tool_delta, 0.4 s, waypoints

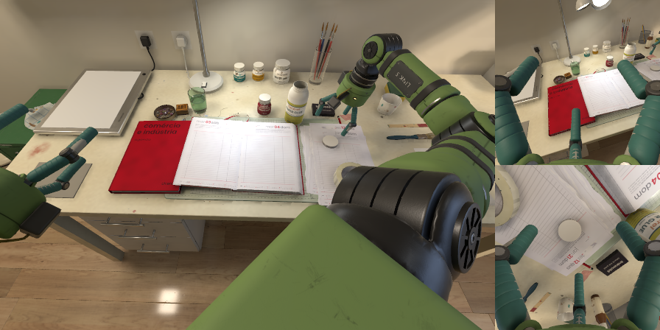R 273 483 532, -16 99 4, -94 -16 30, 102. L -263 238 235, 25 7 97, 92 -33 -21, 102. Camera 605, 0 80 60, 100 0 0

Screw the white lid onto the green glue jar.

R487482531518500483501
